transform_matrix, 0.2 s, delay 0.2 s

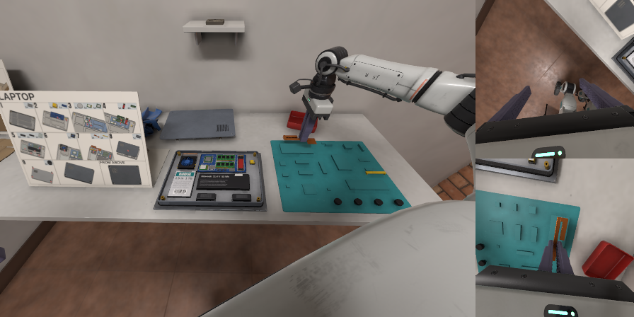R 485 -458 874, 0 -1 -100, 91 -42 0, 9. L 320 340 998, 0 0 -100, 42 -91 0, 128. Base. Head -24 47. Camera 143 -32 1274, 62 -28 -73, -41 -91 0
right matrix: 0.419 0.908 0.000 0.485 0.908 -0.419 -0.005 -0.458 -0.005 0.003 -1.000 0.874; gripper: 0.009
left matrix: 0.908 0.419 0.000 0.320 0.419 -0.908 0.003 0.340 0.001 -0.002 -1.000 0.998; gripper: 0.128
base: 0.000 0.000 0.000
head: -0.420 0.819

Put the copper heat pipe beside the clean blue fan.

right matrix: 0.418 0.908 0.000 0.517 0.908 -0.418 0.002 -0.341 0.002 -0.001 -1.000 0.873; gripper: 0.006
left matrix: 0.908 0.419 0.000 0.320 0.419 -0.908 0.002 0.340 0.001 -0.002 -1.000 0.997
